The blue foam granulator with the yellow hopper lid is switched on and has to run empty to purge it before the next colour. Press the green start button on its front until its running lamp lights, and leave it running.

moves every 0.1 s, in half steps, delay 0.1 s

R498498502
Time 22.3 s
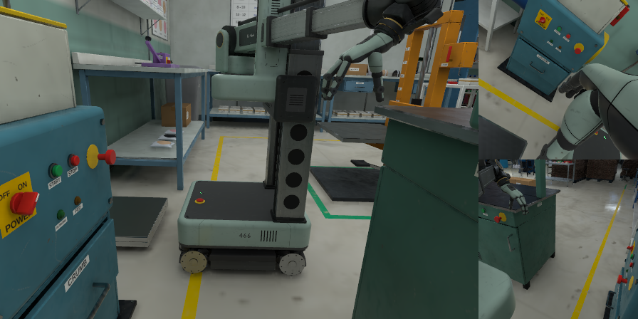C518 R565512416500600500400500498096t515488623i521606624m504606625r487607622e578462442

Rt507504501i500503499m500501500
Rt537527501i501509496m500509499r500504499
Rt558557487i503525486m500522495r499513495
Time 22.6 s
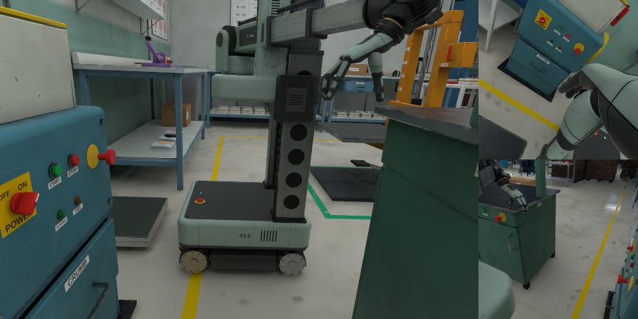C518 R564512416500600500400500498096t516489623i521606624m504606625r487607622e578463442

Rt551582467i505530479m500539482r497528485
Rt511588453i505530475m500536479r496531480
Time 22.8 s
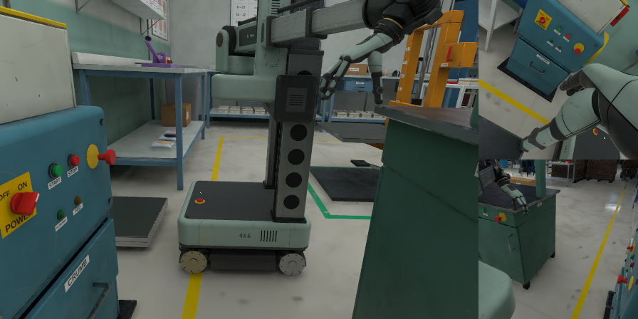C518 R564512416500600500400500498089t551511624i522615620m504616624r487612620e578463442

R500496502t486562463i503516485r496522484
Rt480532481i501505495r498509492
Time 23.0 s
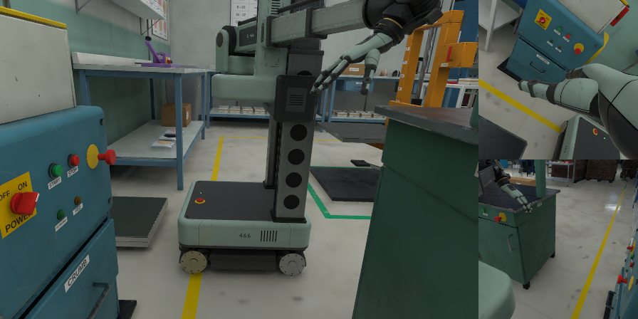C518 R564512416500600500400500498055t580569595i525635607m504644611r485633609e578463442

Rt488510495i501502498m501499501
Rt494498506i501492507m501474517r500487510
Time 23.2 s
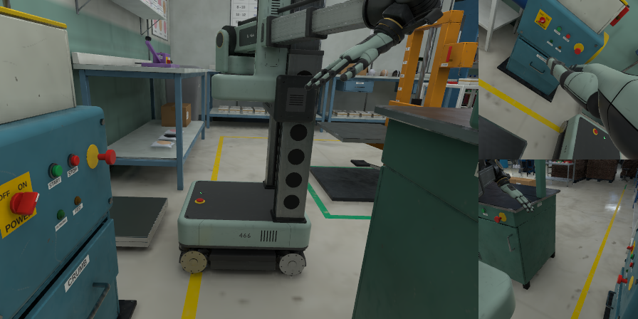C518 R565512416500600500400500498033t563598577i526641600m504652604r483642601e578462442

Rt490489513i502482514m501418517r503439520
Rt483483516i502473518m501394476r506402491
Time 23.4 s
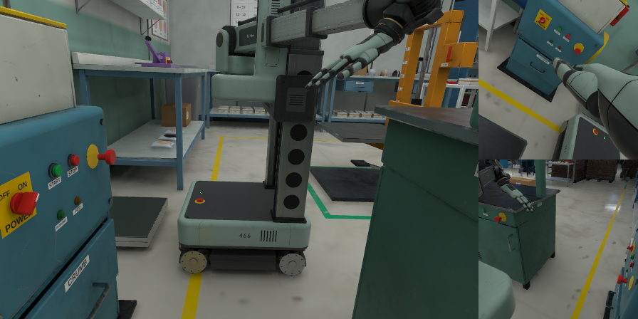C518 R565512416500600500400500498027t559600578i527639602m504646609r483640603e578462442

Rt478484511m501421445r507414450
Rt484488506i501488506m501468445r503457439
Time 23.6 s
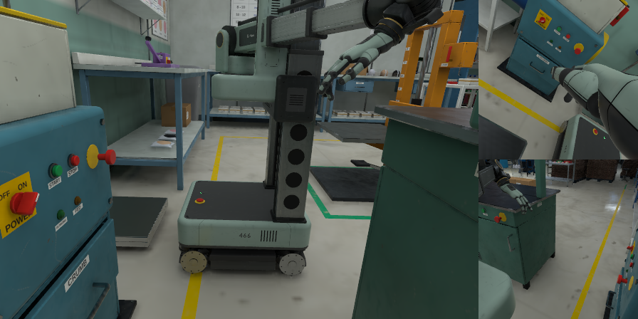C518 R565512416500600500400500498000t550591589i528623614m505572620r487581620e578462442

Rt491493502i500494503
Rt497497500m500500492
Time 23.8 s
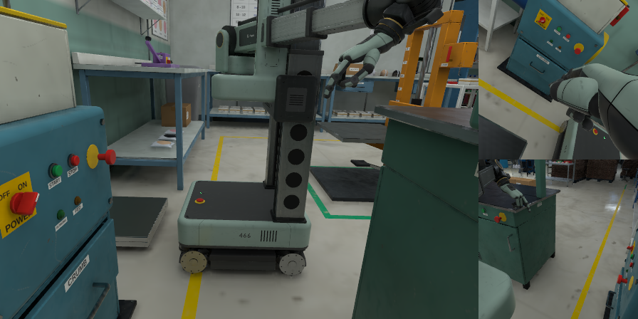C518 R565512416500600500400500498000t536582594i529613620m506540572r490537570e578462442

Rt499498501m500500497
R482498499t500498500
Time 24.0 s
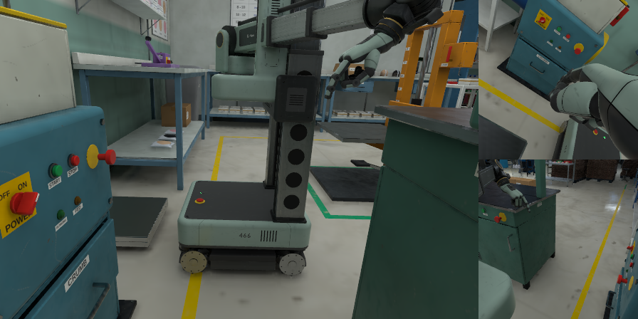C518 R565512416500600500400500498000t533580594i529610621m506540565r490538559e578462442

R459500492500500502500
R423504485501502506500t499499500
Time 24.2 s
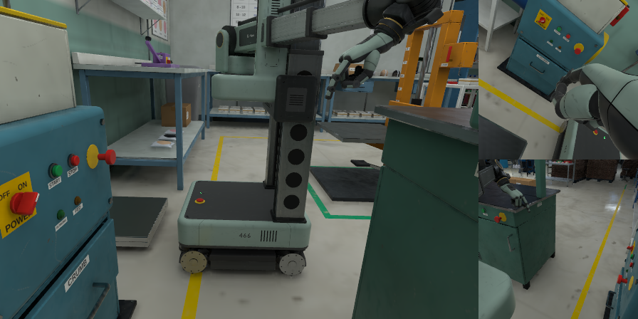C518 R564512416500600500400500498000t533579595i529610622m506540564r490538559e578462442

R394510478500502508500
R377518474500504510500
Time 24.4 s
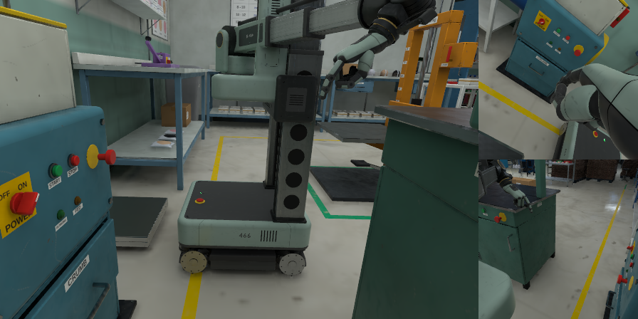C518 R559512415499600500400499498000t533578595i529610622m506540564r490538559e574463441

R367526472500504512500
R367532472499504514500
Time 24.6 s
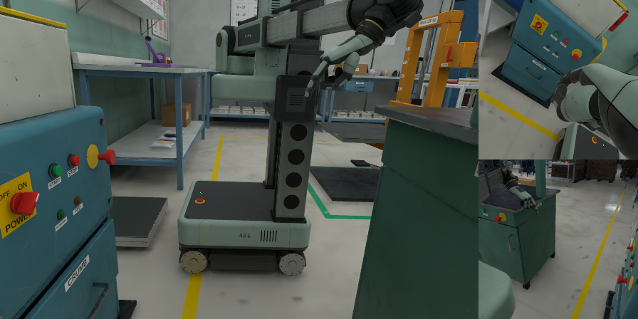C518 R549514413496600501400496499000t532578595i529610622m506540564r490538559e567465439

R367536472499504514500
R367540470501502515500
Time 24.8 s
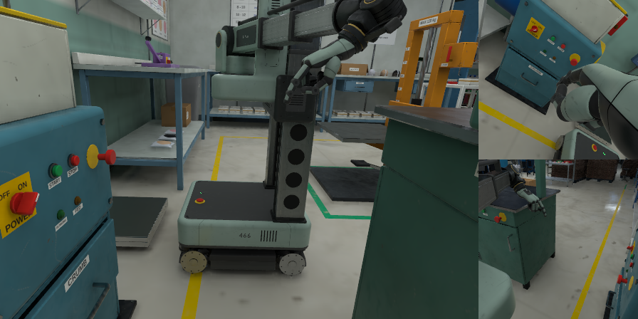C518 R538516411492600501400492501000t532578595i529610622m506540564r490538559e558468437

R369544471501504515500
R371548471501504516500
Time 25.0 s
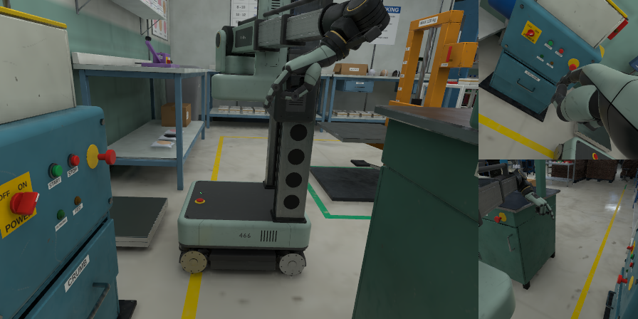C518 R527520408489599501401489502000t532578595i529610622m506540564r490538559e551472434

R373550471499504518500
R373552473501504518500
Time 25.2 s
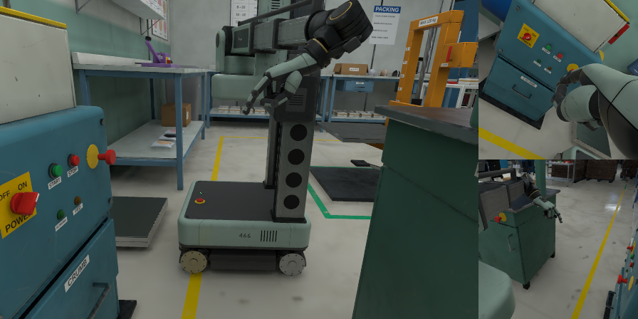C518 R516524406484599502401484503000t532578595i529610622m506540564r490538559e543477432

R373554473501504518500
R375556474501504518500
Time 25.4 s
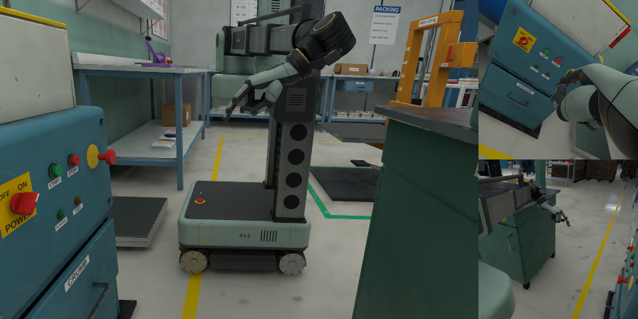C518 R506528403479598503402479504000t532578595i529610622m506540564r490538559e536482429

R375556474501504518500
R375556474500504520500
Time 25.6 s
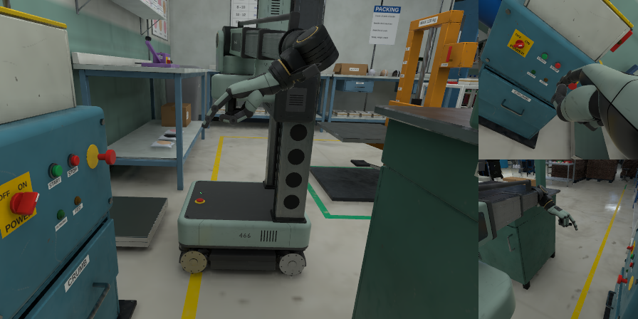C518 R495533401475597504403475505000t532578595i529610622m506540564r490538559e529488426

R375556474500506520500
R377556474500506522500
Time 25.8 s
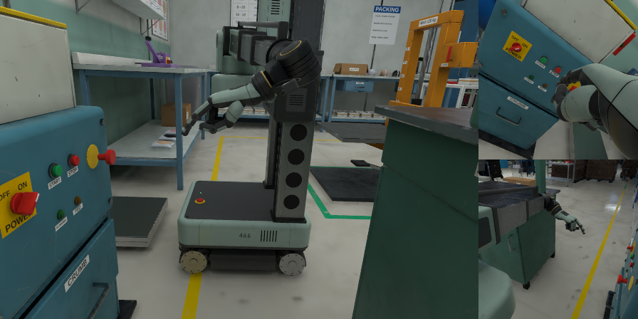C518 R484538399470595504405469506000t532578595i529610622m506540564r490538559e521494424

R377558474500506522500
R374556476500506522500
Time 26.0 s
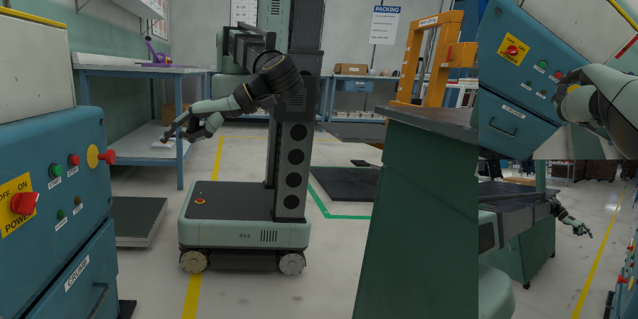C518 R474543397464593505407464507000t532578595i529610622m506540564r490538559e514500421

R374556476499506524500
R372554475501506525500
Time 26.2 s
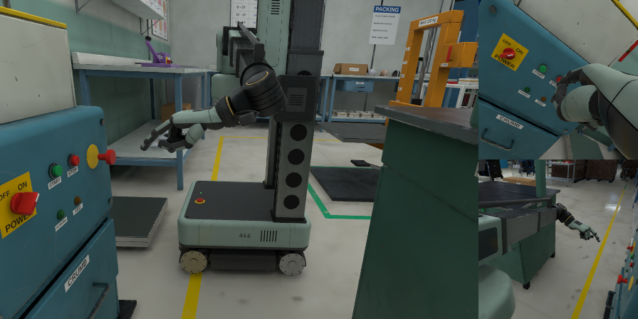C518 R463547395458591506410458509000t532578595i529610622m506540564r490538559e507507418

R372552475501506527500
R378548478501506527500
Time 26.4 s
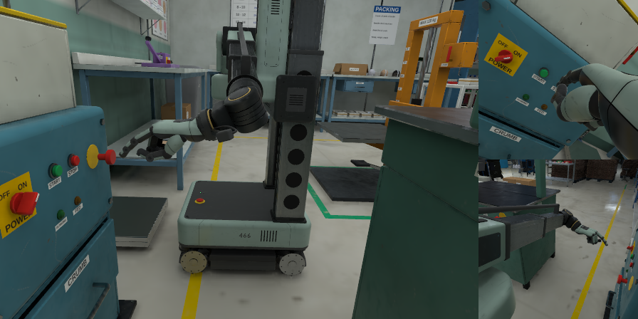C518 R452552393452588507413452510000t532578595i529610622m506540564r490538559e500514415

R391540483501506525500
R411530485500504520500
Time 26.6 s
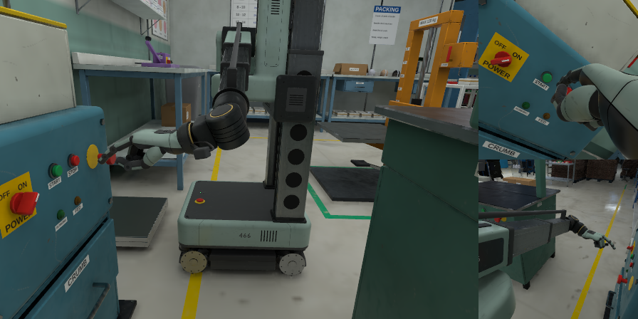C518 R441556391446584509417445512000t532578595i529610622m506540564r490538559e492521411

R431522489501504516500
R454514493
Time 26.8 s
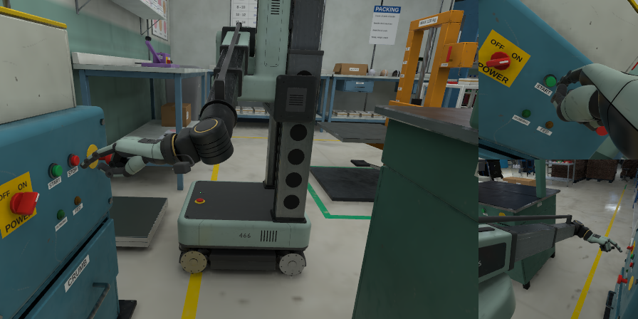C518 R433559390441580510421440512000t532578595i529610622m506540564r490538559e487527409

R476506497
R492500500500500502500
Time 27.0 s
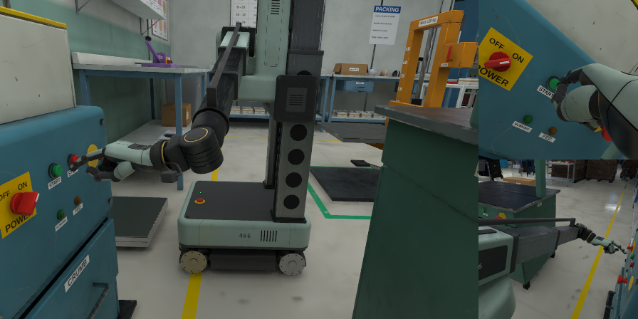C518 R428561389438578511423437513000t532578595i529610622m506540564r490538559e483530407

R498498502
hold
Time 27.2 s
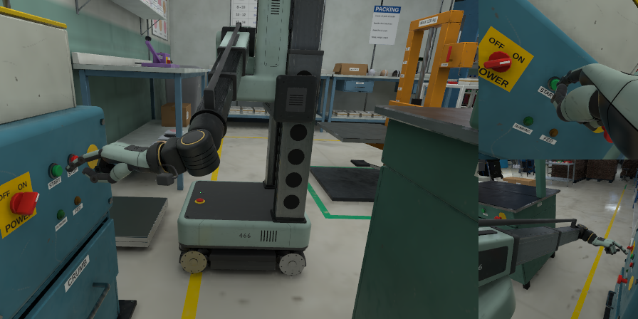C518 R427561389437577511424436513000t532578595i529610622m506540564r490538559e482531407

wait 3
R498496502
hold
hold
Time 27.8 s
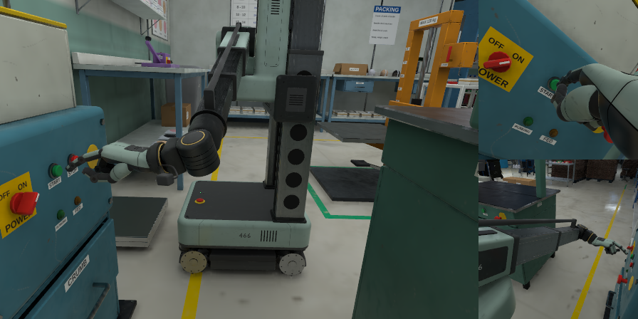C518 R427561389437577511424436513000t532578595i529610622m506540564r490538559e482531407

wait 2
R498500502
R493504503
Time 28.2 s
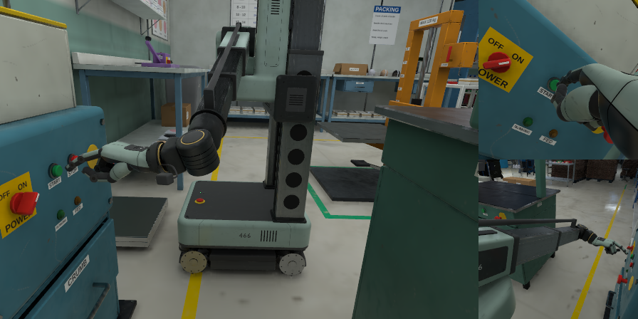C518 R427561389437577511424436513000t532578595i529610622m506540564r490538559e482531407

R491506504
R487508504
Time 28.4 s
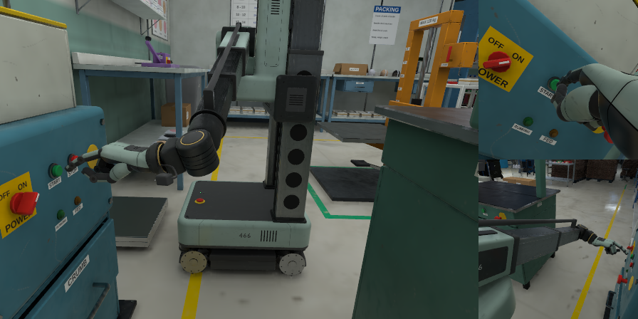C518 R427561389437577511424436513000t532578595i529610622m506540564r490538559e482531407

R487506504
R485506503
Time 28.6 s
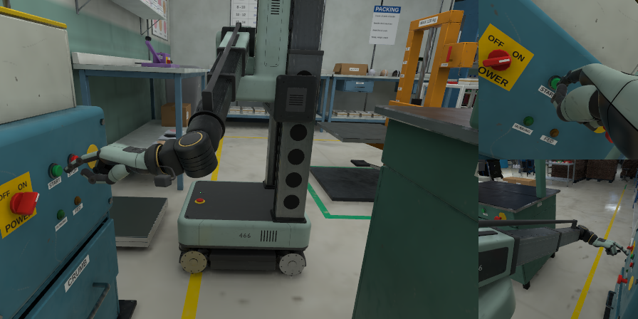C518 R426562389437577511424436513000t532578595i529610622m506540564r490538559e481532407

R485504503
R485500503
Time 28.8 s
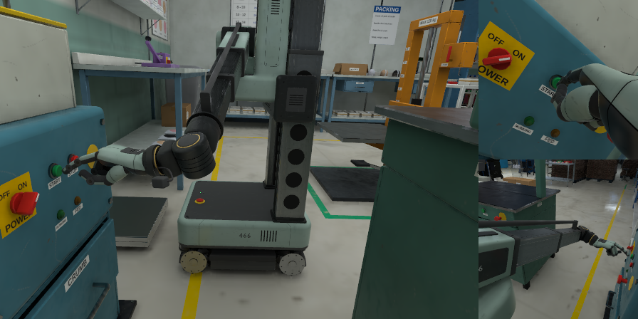C518 R425563389437577511424436513000t532578595i529610622m506540564r490538559e480532407

R484498501
R484498501
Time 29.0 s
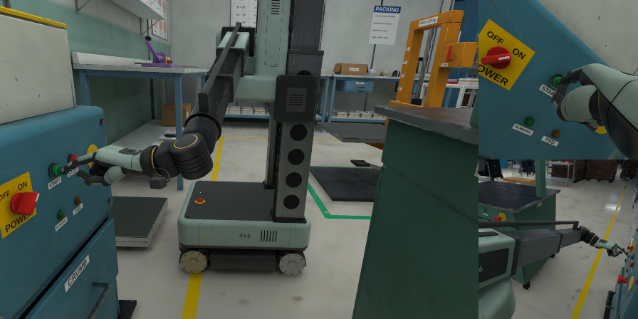C518 R424563390437577511424436513000t532578595i529609622m506540564r490538559e479533408

R484498499
R488498500i500501499
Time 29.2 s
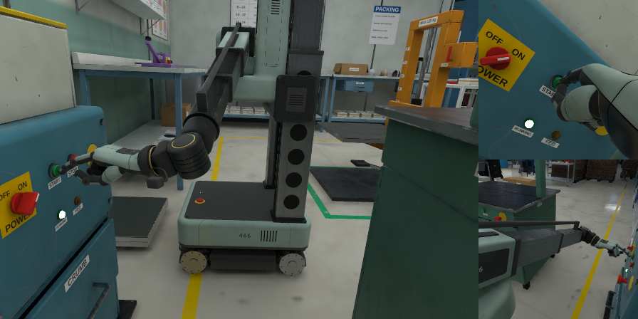C518 R422563389437577511424436513000t532578595i529609622m506540564r490538559e478532408

Ri500502499
R500500502i501504498
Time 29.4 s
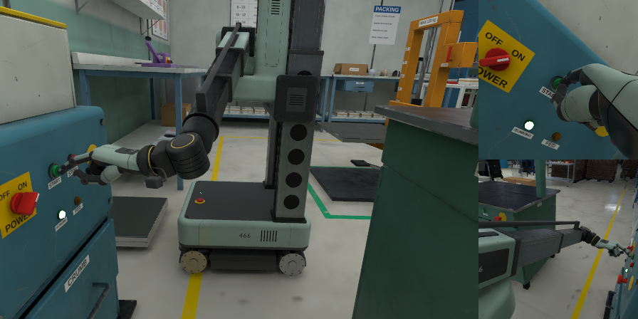C518 R422563389437577511425436513000t532578595i528607622m506540564r490538559e478533407

hold
hold
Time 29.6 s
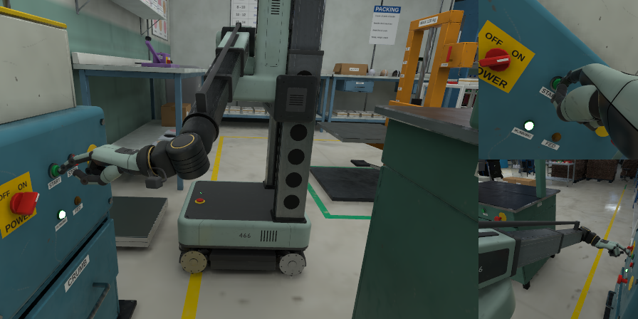C518 R422563389437577511425436513000t532578595i528608622m506540564r490538559e478533407

Ri501503499
hold
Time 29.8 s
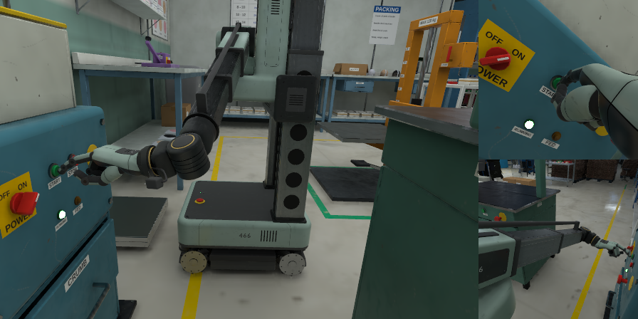C518 R422563389437577511424436513000t532578595i529608621m506540564r490538559e478533408

hold
Ri501503499
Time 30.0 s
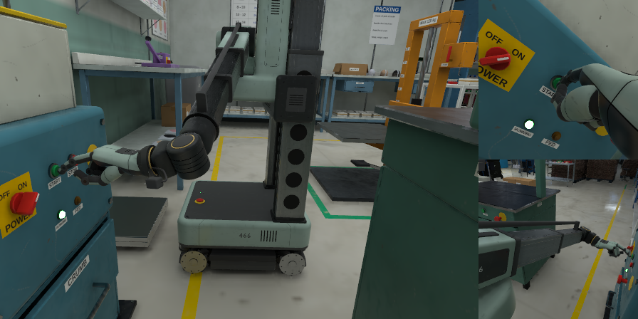C518 R422563390437577511424436513000t532578595i529608621m506540564r490538559e478533408

Ri501504499
hold
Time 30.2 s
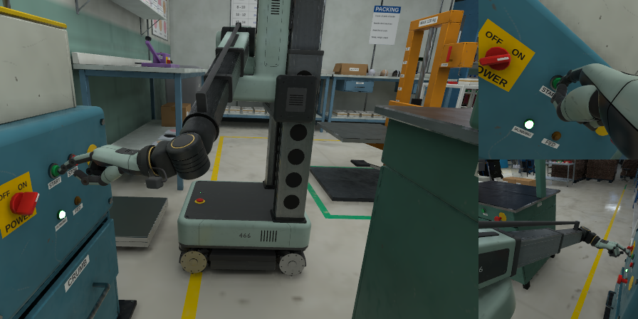C518 R422563390437577511424436513000t532578595i529608622m506540564r490538559e478533408

hold
Ri501505498
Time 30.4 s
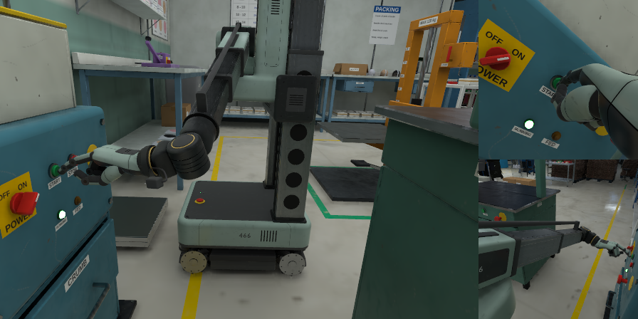C518 R422563390437577511424436513000t532578595i529609622m506540564r490538559e478533408

hold
hold
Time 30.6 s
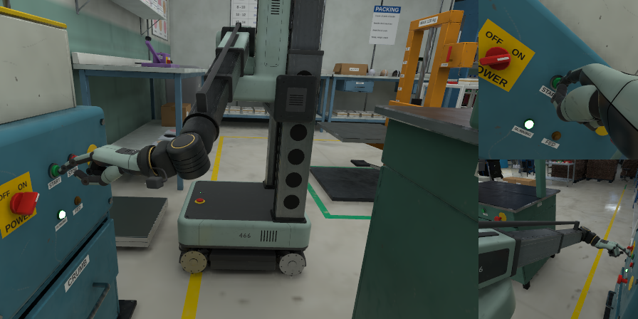C518 R422563390437577511424436513000t532578595i529609622m506540564r490538559e478533408

hold
Ri501506498
